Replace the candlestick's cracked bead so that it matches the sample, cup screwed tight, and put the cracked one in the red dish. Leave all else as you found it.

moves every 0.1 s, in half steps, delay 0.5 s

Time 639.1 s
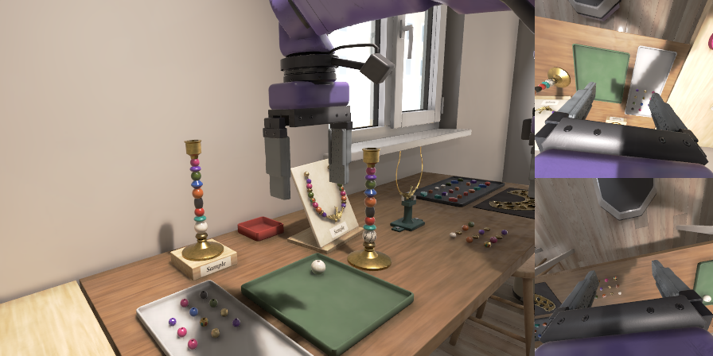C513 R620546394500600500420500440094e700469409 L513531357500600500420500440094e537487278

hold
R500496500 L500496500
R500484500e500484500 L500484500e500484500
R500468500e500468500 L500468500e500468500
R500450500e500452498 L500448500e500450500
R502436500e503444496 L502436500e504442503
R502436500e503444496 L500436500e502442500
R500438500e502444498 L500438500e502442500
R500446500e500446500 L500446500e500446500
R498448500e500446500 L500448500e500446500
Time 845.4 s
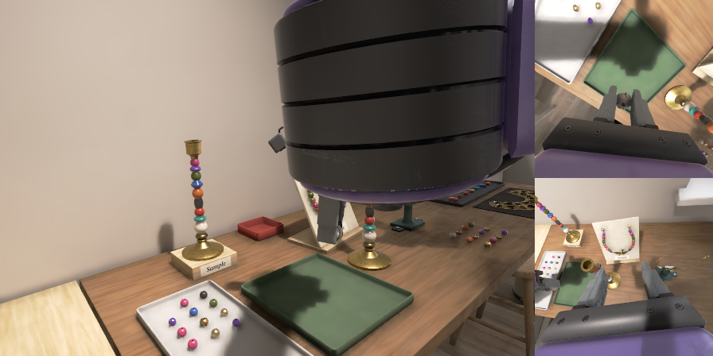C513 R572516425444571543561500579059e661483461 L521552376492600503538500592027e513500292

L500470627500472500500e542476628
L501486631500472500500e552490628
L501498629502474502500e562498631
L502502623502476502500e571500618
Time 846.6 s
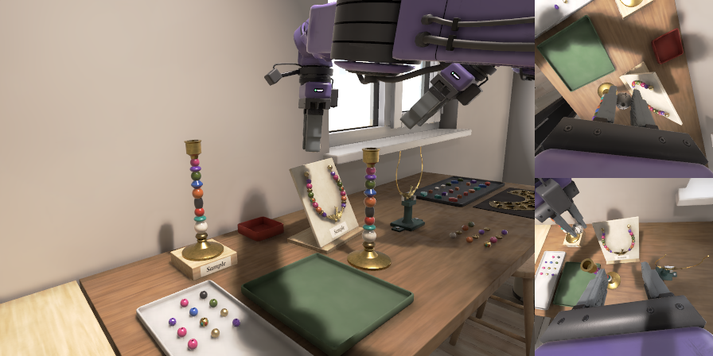C513 R572516425444571543561500579059e661483461 L521528429492600499494501600027e532485347

B504500500
B515500500
B530500499
B545500495
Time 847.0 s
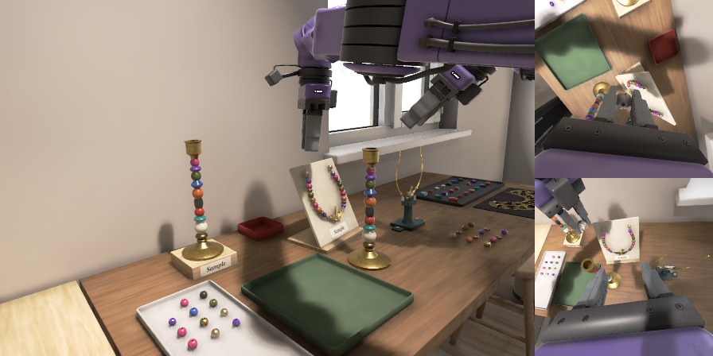C513 R572516425444571543561500579059e661483461 L521528430491600499493500600027e533485348

B556499492
B561499492
B559498493
B552499495
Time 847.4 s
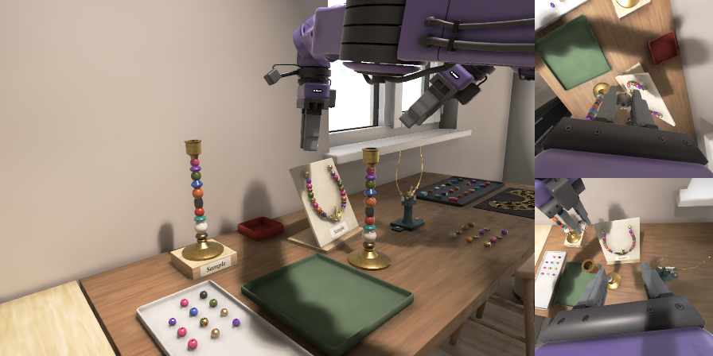C513 R569515426443570543560500580059e655483465 L518527430491600499492500600027e528485350

B540499497
B525499499
hold
hold
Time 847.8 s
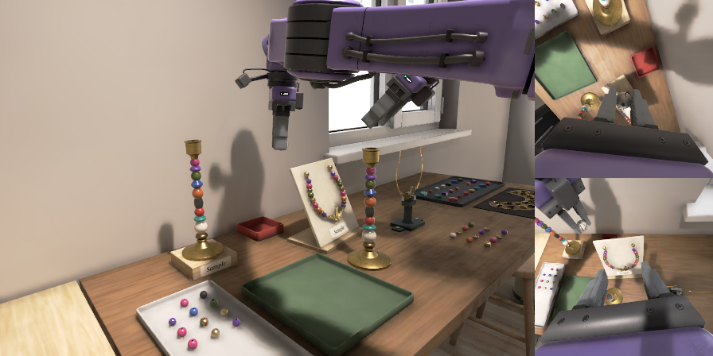C513 R553516440444571543561500579059e643483476 L503528444491600499492500600027e516485362

hold
hold
hold
hold
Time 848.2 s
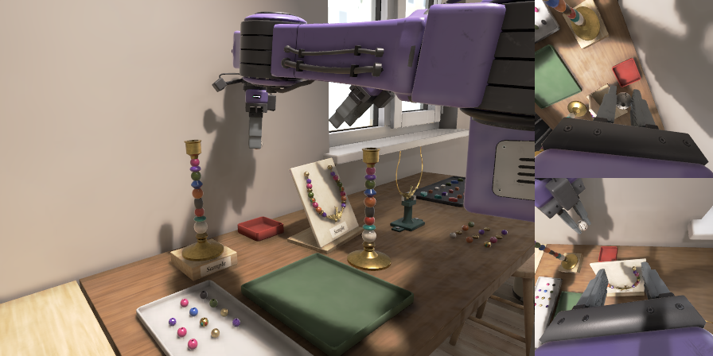C513 R541516452444571543561500579059e631483488 L490529457492600499493501600027e503485374

hold
hold
hold
hold
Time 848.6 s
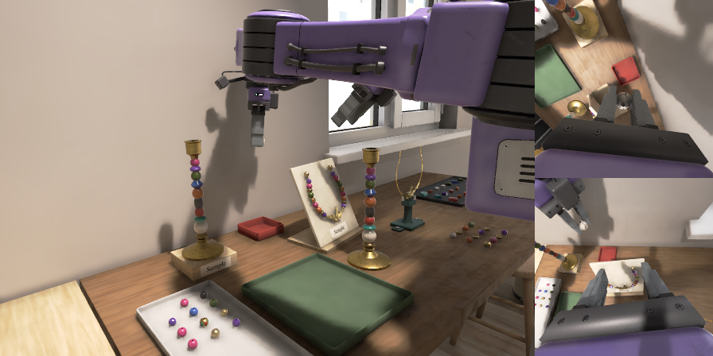C513 R543515451444570544562500579059e631483488 L492527457491600499494500600027e503485375

hold
L501526508 B500500500
L504554513
L507592511
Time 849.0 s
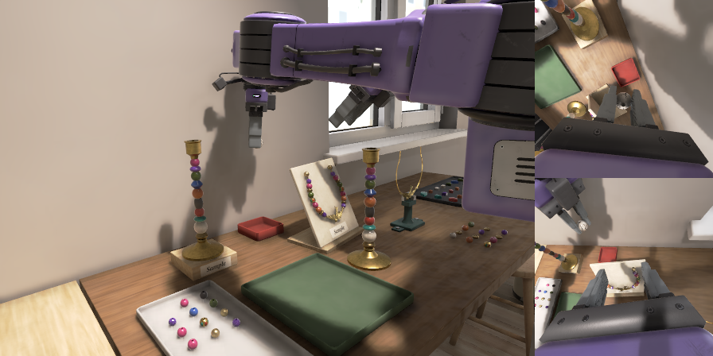C513 R542516452444571543561500579059e631483488 L491528457491600499493500600027e503485374

L503616506e494556503
L502634502e490568497
L500638500e496572499
L500638500e502568500
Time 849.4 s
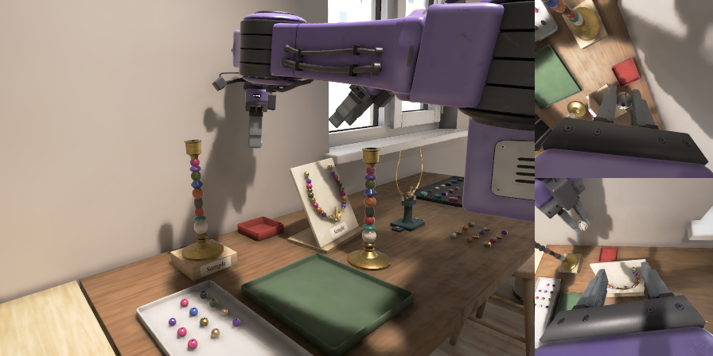C513 R541516452444571543561500579059e631483488 L491530457491600499493500600027e503486375

L502638500e509568505
L502632500e514562504
L502622500e519560509
L500596500
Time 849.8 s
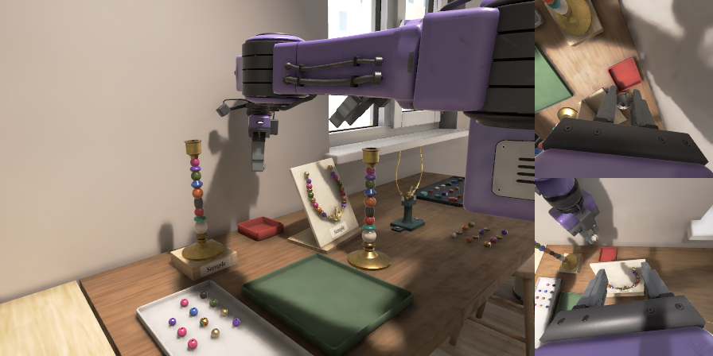C513 R542516452444571543561500579059e631483488 L491549458491600499493501600027e502496375

L500570498
L500538498
hold
hold
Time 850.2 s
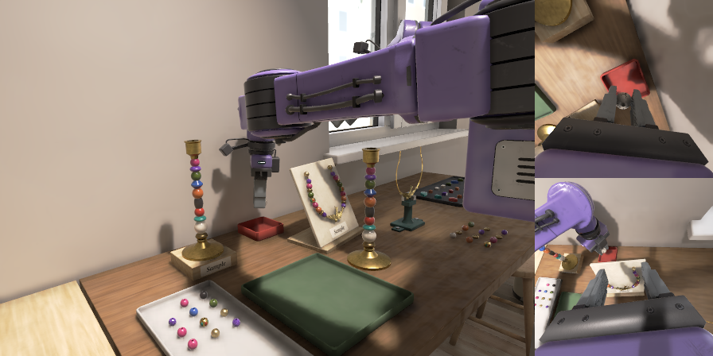C513 R542516452444571543561500579059e631483488 L492572459491600499493501600027e505507376

hold
L498500500500500500510
hold
hold
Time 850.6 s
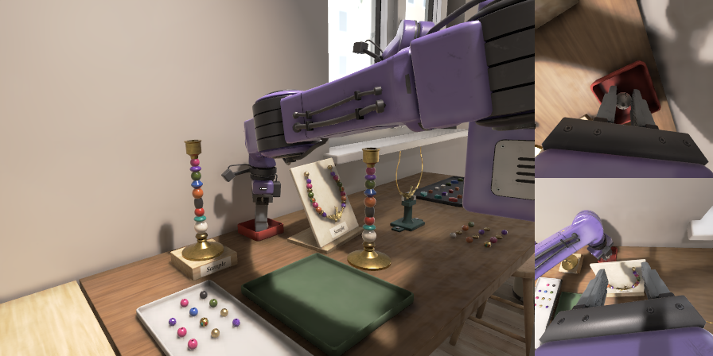C513 R541516452444571543561500579059e631483488 L492583458491600499493500600027e506511377

hold
L502494500
L502472500
L500444500
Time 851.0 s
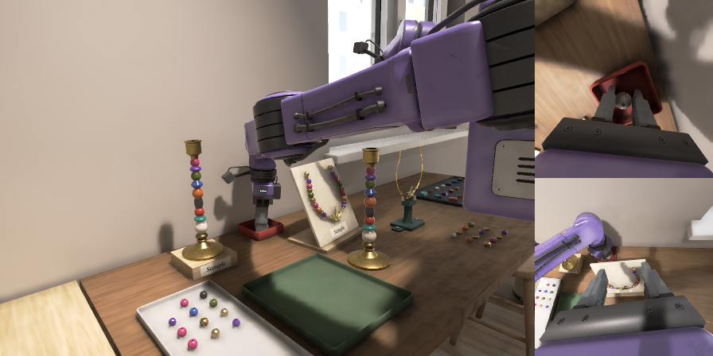C513 R542516452444571543561500579059e631483488 L492583458491600499493500600037e506511377

L498410500
L500386500e481450491
L500370500e483442490
L500366500e489442492
L500364500e496436497
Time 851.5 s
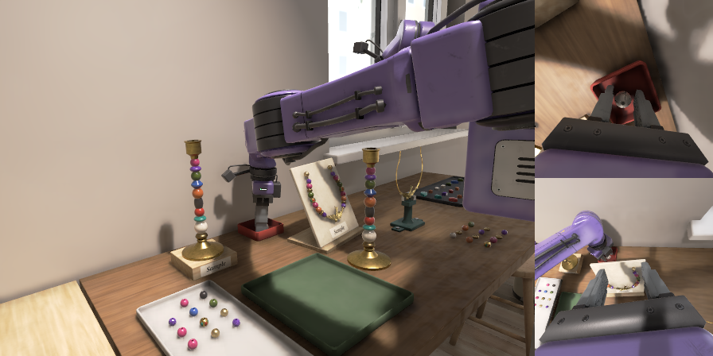C513 R542516452444571543561500579059e631483488 L491580458491600499493500600037e505509377

L500366500e502436500
L500370500e508436503
L500376500e512444504
L500398498
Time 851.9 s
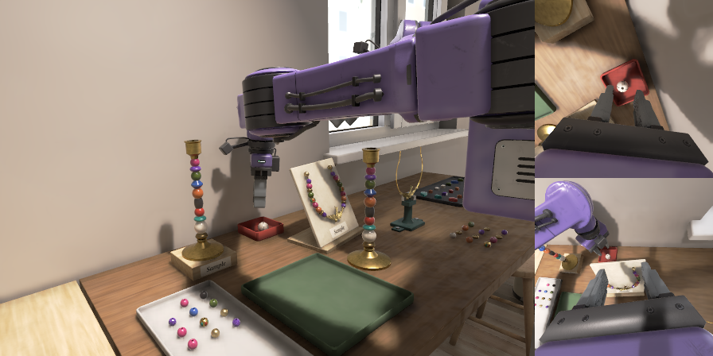C513 R542516452444571543561500579059e631483488 L491563458491600500493500600037e503503375

L500424500
L500458500
hold
hold
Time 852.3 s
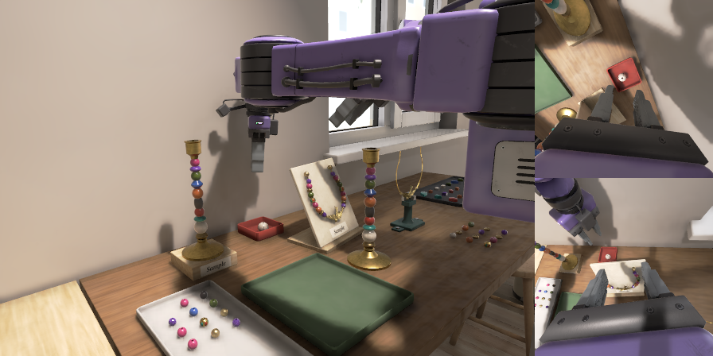C513 R541516452444571543561500579059e631483488 L491540459491600500493500600037e502492375

hold
hold
hold
hold
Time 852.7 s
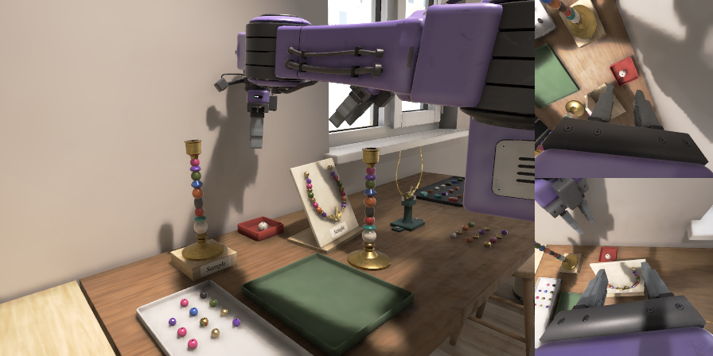C513 R542516452444571543561500579059e631483488 L491528459491600499493500600037e505485376

hold
hold
hold
hold
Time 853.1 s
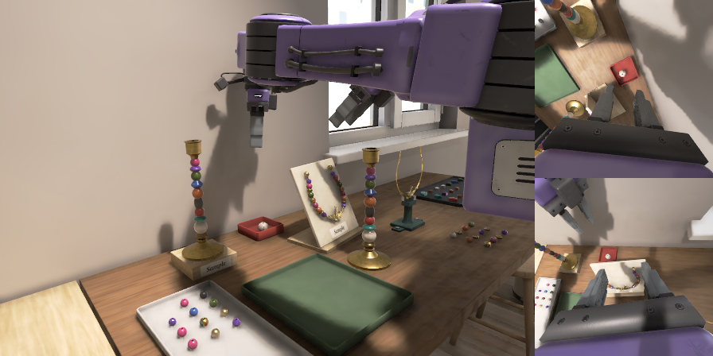C513 R542516452444571543561500579059e631483488 L491528458491600499493500600037e505485376

hold
hold
hold
hold
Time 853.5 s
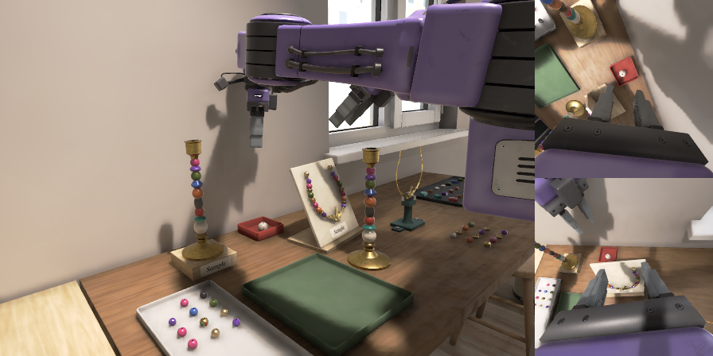C513 R542516452444571543561500579059e631483488 L491528459491600499493500600037e505485376

done
